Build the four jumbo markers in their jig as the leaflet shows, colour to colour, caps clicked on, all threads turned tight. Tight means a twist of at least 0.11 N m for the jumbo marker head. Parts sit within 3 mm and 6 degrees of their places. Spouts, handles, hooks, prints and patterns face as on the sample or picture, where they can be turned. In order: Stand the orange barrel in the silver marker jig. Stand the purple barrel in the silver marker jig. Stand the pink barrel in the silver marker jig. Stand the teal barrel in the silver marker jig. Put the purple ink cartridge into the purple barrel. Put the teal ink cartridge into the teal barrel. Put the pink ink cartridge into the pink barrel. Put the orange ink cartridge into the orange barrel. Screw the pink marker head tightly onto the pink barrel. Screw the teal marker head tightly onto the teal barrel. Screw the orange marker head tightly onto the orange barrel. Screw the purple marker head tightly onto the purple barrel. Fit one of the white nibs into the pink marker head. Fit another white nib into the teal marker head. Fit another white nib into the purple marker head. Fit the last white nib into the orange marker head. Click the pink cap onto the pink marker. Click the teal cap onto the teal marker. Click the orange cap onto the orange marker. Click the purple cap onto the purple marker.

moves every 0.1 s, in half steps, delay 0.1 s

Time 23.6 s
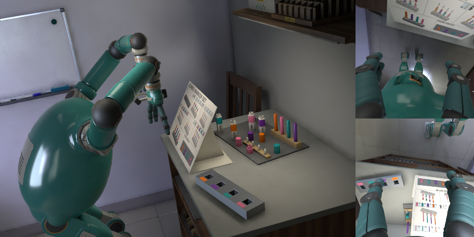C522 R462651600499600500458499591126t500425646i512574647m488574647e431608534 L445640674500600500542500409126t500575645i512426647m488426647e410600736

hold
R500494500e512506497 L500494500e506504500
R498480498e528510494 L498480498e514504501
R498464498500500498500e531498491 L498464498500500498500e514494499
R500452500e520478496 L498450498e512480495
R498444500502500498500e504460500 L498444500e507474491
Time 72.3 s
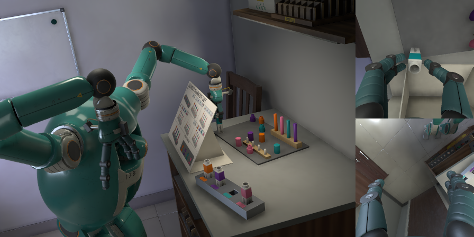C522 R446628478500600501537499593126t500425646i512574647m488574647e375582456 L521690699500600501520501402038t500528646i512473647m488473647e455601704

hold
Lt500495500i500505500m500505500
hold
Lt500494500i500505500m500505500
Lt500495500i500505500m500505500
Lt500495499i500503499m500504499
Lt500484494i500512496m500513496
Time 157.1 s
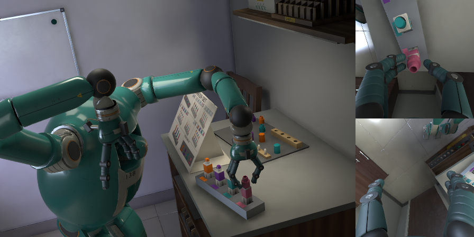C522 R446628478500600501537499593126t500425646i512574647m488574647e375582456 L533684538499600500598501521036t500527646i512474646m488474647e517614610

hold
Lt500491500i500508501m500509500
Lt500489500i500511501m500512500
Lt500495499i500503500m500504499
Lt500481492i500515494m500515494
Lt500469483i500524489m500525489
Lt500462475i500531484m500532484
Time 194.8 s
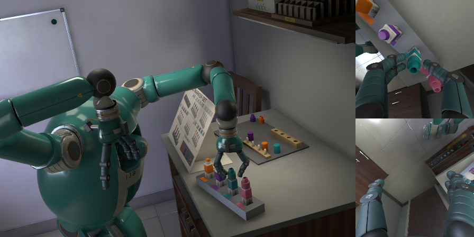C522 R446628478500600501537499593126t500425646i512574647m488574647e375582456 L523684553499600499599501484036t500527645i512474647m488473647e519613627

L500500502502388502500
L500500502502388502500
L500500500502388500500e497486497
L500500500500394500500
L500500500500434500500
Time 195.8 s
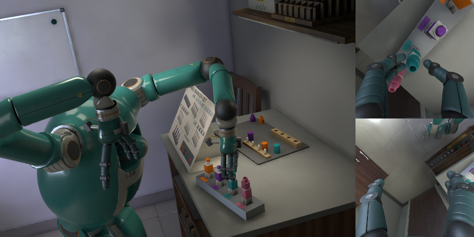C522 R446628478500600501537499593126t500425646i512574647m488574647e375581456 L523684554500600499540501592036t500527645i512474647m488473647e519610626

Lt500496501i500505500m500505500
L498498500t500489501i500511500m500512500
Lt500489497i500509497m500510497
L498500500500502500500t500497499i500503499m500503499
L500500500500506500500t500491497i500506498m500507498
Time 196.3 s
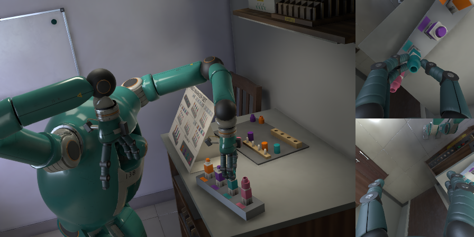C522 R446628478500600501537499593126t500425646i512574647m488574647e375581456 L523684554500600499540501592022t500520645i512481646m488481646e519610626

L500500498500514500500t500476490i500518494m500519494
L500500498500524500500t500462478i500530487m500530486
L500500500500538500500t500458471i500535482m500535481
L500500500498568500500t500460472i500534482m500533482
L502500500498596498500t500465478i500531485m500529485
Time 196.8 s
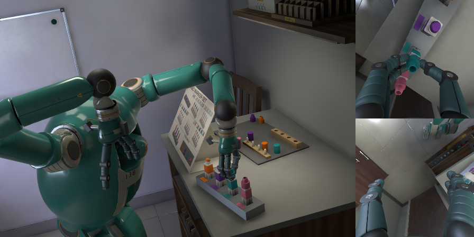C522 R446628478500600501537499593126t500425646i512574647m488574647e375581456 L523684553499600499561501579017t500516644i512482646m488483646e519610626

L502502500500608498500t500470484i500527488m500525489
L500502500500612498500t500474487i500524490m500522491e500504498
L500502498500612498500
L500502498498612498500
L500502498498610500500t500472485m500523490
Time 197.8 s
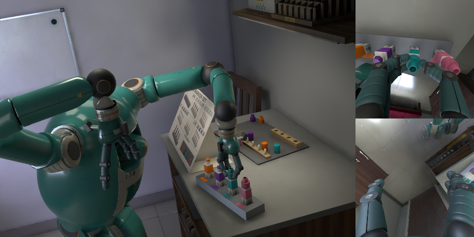C522 R446628478500600501537499593126t500425646i512574647m488574647e375582456 L523684553500600499544499410017t500517645i512482646m488483646e519615627

L500502500498612498500t500465479i500530485m500529486
L500502500498612498500
L498502500500612498500t500466479
L498502500500612500500e500502500
L498502500498612500500
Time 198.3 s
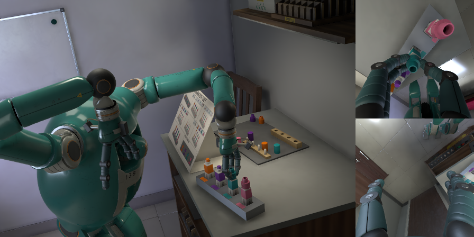C522 R446628478500600501537499593126t500425646i512574647m488574647e375582456 L522684553500600499446500416017t500517644i512482646m488483646e520617627

L500502500498612500500
L500502502498612500500
L500502502498612500500
L500500500498612498500e500500502
L500500500500612498500
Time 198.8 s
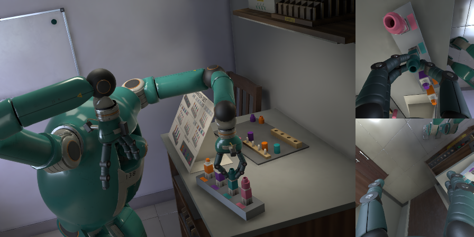C522 R446628478500600501537499593126t500425646i512574647m488574647e375582456 L522684553500600499400500503017t500517644i512482646m488483646e520619627

L500502500500612500500t500468481i500529486m500527487
L500502500500612500500t500473485i500524489m500523490
L500502502498612500500t500475488i500522491m500520492
L500502502498604500500t500472485i500525489m500523490
L500500500500566500500t500468482i500528487m500526488e500496500
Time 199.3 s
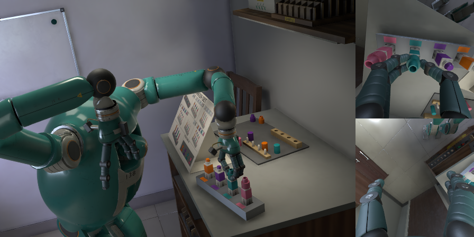C522 R446628478500600501537499593126t500425646i512574647m488574647e375582456 L522684553500600498451501587017t500517645i512482646m488483646e520620628

Lt500465479i500530485m500529486
Lt500467481i500529486m500527487
L500502500500500500500t500473485i500525489m500523490
Lt500481492i500517494m500516494
L500500500t500493497i500506498m500506498
L500500500500498500500t500501500i500499500m500499500
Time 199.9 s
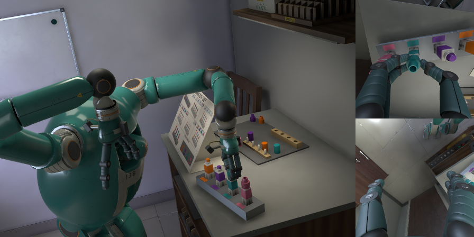C522 R446628478500600501537499593126t500425646i512574647m488574647e375582456 L522684553500600499469501595018t500517645i512482646m488483646e520619628

L500500500500496500500t500501500i500498500m500498500
L500500500500490500500t500502500i500497500m500497500
L500500500500478500500t500503500i500496500m500496500
L500500500500462500500t500507500i500493500m500493500
L500500500502434500500i500495500
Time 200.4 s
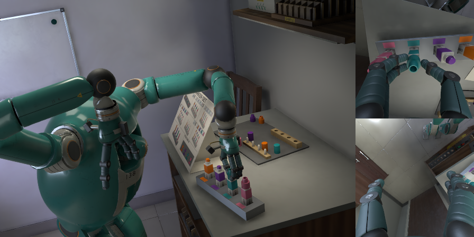C522 R446628478500600501537499593126t500425646i512574647m488574647e375582456 L522684553500600499457501590026t500522645i512478646m488479646e520619628

L500500500502408502500i500497500
L498500498500398502500m500499500
L500500498500394500500
L500500500502394500500e498490498
L500500500502392502500
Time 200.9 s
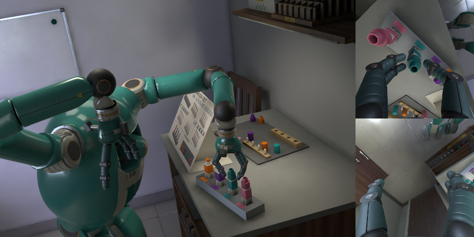C522 R446628478500600501537499593126t500425646i512574647m488574647e375582456 L522684553500600499403500526036t500527645i512474646m488474646e520619628

L500500498500394502500
L500500498500394502500
L500500500502394500500
L500500500502394500500
L500500498502394502500e498490498
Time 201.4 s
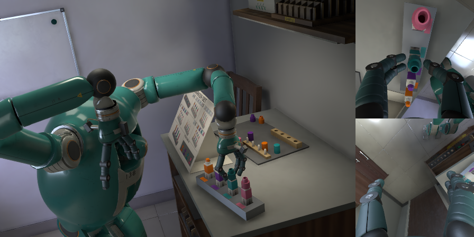C522 R446628478500600501537499593126t500425646i512574647m488574647e375582456 L522684553500600499425499434036t500527645i512474646m488474646e520618627

L502500498500394502500
L502500500500394500500
L500500502502392500500
L500500500502394502500
L502500500502394502500
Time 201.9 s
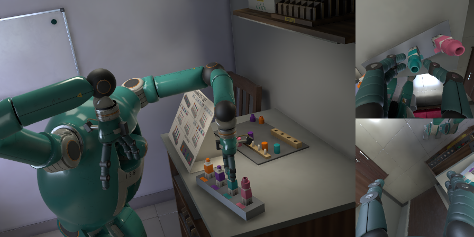C522 R446628478500600501537499593126t500425646i512574647m488574647e375581456 L523684553500600499514499401036t500527645i512474646m488474646e520616627

L502500500502394500500e498488500
L502500500500394500500
L500500500500394500500
L500502502502400502500
L500500500500436502500
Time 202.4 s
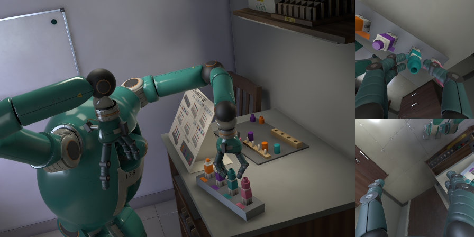C522 R446628478500600501537499593126t500425646i512574647m488574647e375581456 L523684553500600499590500456036t500527645i512474646m488474646e519614627

L500500500500478500500
hold
L500500500500500500500
Lt500497500i500504500m500504500
L500498500t500489500i500512500m500512500
L500498498t500490497i500508498m500508498
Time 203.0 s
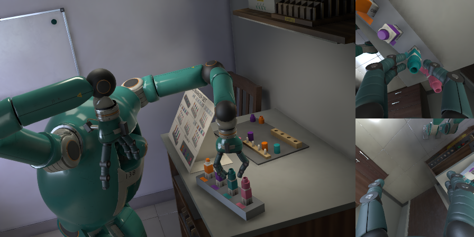C522 R446628478500600501537499593126t500425646i512574647m488574647e375581456 L523684553500600499596500473035t500526645i512474646m488475646e519614627

L500498498t500499500i500502500m500502500
L500498498500502500500t500498499i500502499m500503499
L500498500500508500500t500480493i500516495m500517495
L500500500500514500500t500464480i500529487m500529487
L500500500500524500500t500459472i500534482m500534482
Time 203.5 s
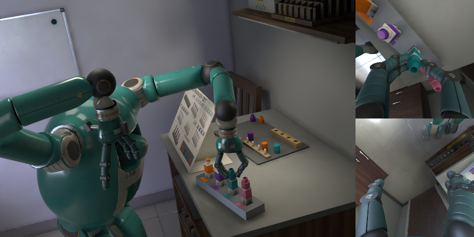C522 R446628478500600501537499593126t500425646i512574647m488574647e375581456 L523684553500600499596500471020t500519644i512482646m488482646e519614626

L500500500500538500500
L500500500500566498500t500461473m500534481e500498498
L498502498498590498500
L498502498498600500500
L500502500498602498500
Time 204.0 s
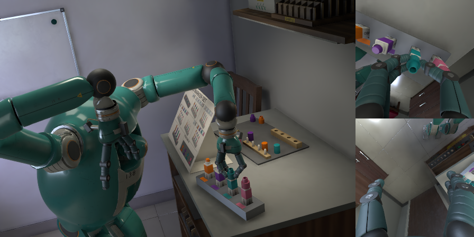C522 R446628478500600501537499593126t500425646i512574647m488574647e375582456 L523684553500600499571500429017t500516644i512483645m488483646e519614626

L500502500498604498500
L498500498498602498500
L498500498498604498500e500500498
L498500500498604500500
L498500500500602500500
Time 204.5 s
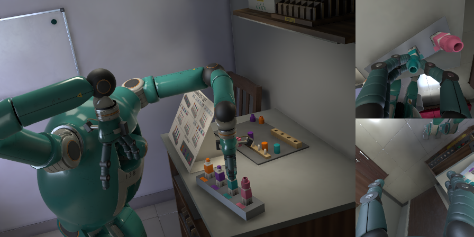C522 R446628478500600501537499593126t500425646i512574647m488574647e375582456 L522684553500600499484499401017t500516644i512483645m488483646e520616626

L500500500498602500500
L498500500498604500500
L498502502498600500500
L498500500498580500500e500498502
L500500500498556500500
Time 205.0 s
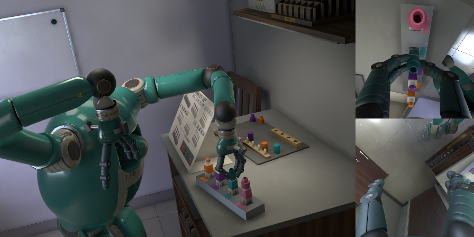C522 R446628478500600501537499593126t500425646i512574647m488574647e375582456 L522685553500600499411499455017t500516644i512483645m488483646e520618627

L500500500500530500500
hold
hold
L500500500500522500500
L500500502498542500500
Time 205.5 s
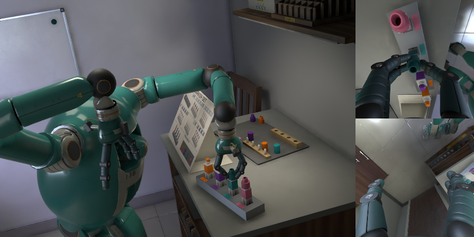C522 R446628478500600501537499593126t500425646i512574647m488574647e375582456 L522685553500600499402500480017t500516644i512483645m488483646e520618627

L498500502498544500500
L500500500500536500500
L500500500500534500500
L500500500500534502500
L500500500500522502500
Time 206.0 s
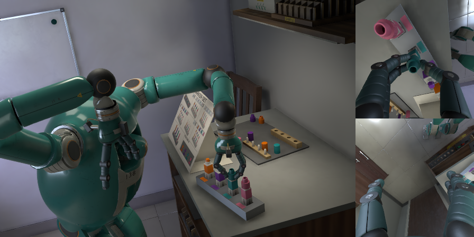C522 R446628478500600501537499593126t500425646i512574647m488574647e375582456 L522685553500600499401501515017t500516644i512483645m488483646e520619627

hold
L500500500500502500500
hold
Lt500469483i500527488m500527488
Lt500489496i500510497m500510497
L500498500t500501500i500499500m500499500
L500496500t500502500i500498500m500498500
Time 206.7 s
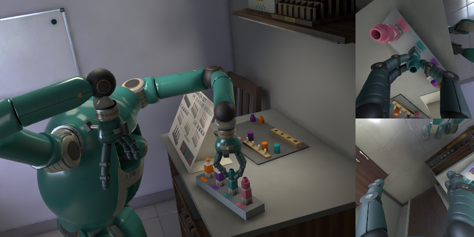C522 R446628478500600501537499593126t500425646i512574647m488574647e375582456 L522684553500600499403500525018t500518644i512483646m488483646e520619627

L500494500t500502500i500497500m500497500
L500480500t500503500i500497500m500496500
L501466504t500508500i500492500m500492500
L514462530498490502500t500508500
L530470560496480501500t500506500
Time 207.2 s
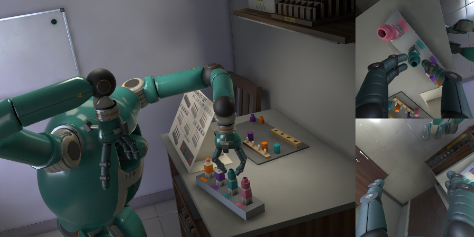C522 R446628478500600501537499593126t500425646i512574647m488574647e375582456 L522679554500600499403500524032t500525645i512476646m488476646e520617628

L543482583494474501500t500503501
L549496595494472501500t500501501e483488597
L550504599494472501500
L548506597494472501500
L548510597496472501500
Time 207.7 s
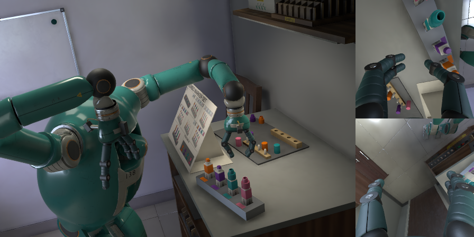C522 R446628478500600501537499593126t500425646i512574647m488574647e375581456 L534677577501600493400500500040t500529645i512472646m488472646e516614650

L550508597494472499500
L550508597494472499500
L550508599494470499500
L546510598494470499500
L546510598494472499500
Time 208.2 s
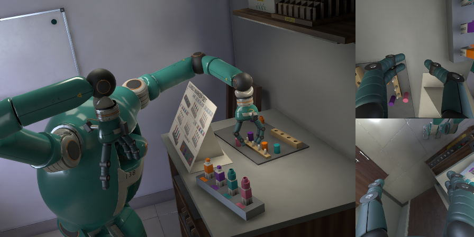C522 R446628478500600501537499593126t500425646i512574647m488574647e375581456 L547679604504599488404500473040t500529645i512472646m488472646e507614671

L543510600495472497500e461488549
L541508601495472497500
L537508602495472497500
L534508604495470497500
L530510605497470497500
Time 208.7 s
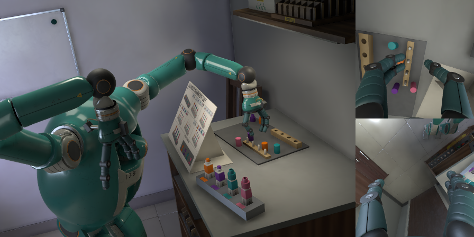C522 R446628478500600501537499593126t500425646i512574647m488574647e375582456 L558681631510598484414500449040t500529645i512472646m488472646e496612685

L528510607497472495500
L526510604495472495500
L523510608495472495500
L519510607497472495500
L517510606497472495500
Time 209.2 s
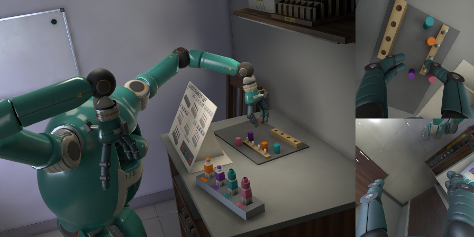C522 R446628478500600501537499593126t500425646i512574647m488574647e375582456 L565684660518597483430500428040t500529645i512472646m488472646e487610692

L517510608497470495500
L517508608498470498500
L517510606500472498500
L518512604500472500500
L518514604502472500500
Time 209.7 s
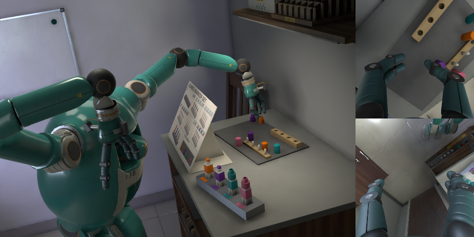C522 R446628478500600501537499593126t500425646i512574647m488574647e375582456 L569686688524596487452500412040t500529645i512472646m488472646e483611695

L518516602502472500500e523520487
L515522587502476498500
L513522569500480498500
L505526542502486500500
L504520519502492500500
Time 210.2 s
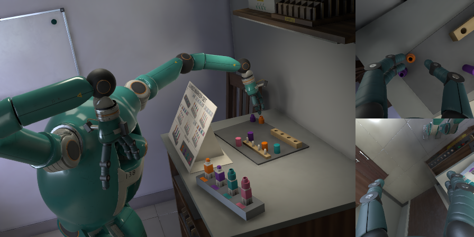C522 R446628478500600501537499593126t500425646i512574647m488574647e375581456 L573691712526596493473500404040t500529645i512472646m488472646e489617692

L501516506
L500510502
L500506500
hold
hold
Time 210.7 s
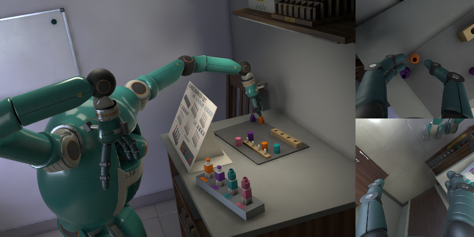C522 R446628478500600501537499593126t500425646i512574647m488574647e375581456 L573695713526596494475501403040t500529645i512472646m488472646e491620691

L500500498
hold
hold
L500512498t500497500i500503500m500503500
L502524498t500491498i500506499m500506499
L503536497t500498500i500502500m500502500
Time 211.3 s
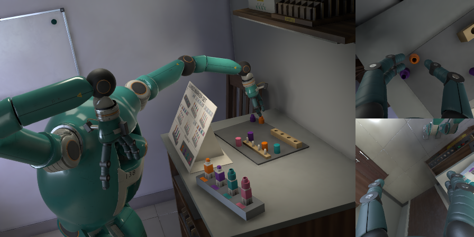C522 R446628478500600501537499593126t500425646i512574647m488574647e375581456 L574695713526596494475501403039t500528645i512473646m488473646e491620691

L500540498t500490498i500507499m500507499
L500534498t500503501i500499501m500499501
L500524500t500503501
L500516500
L500510500
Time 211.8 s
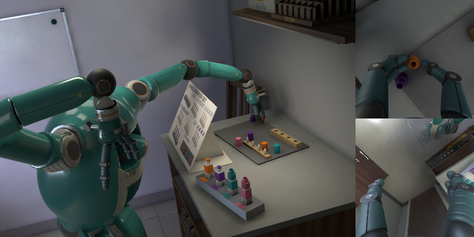C522 R446628478500600501537499593126t500425646i512574647m488574647e375581456 L574704712526596494474501403030t500524645i512476646m488477646e493625690

L500504500
hold
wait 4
L500502502m500499500
hold
hold
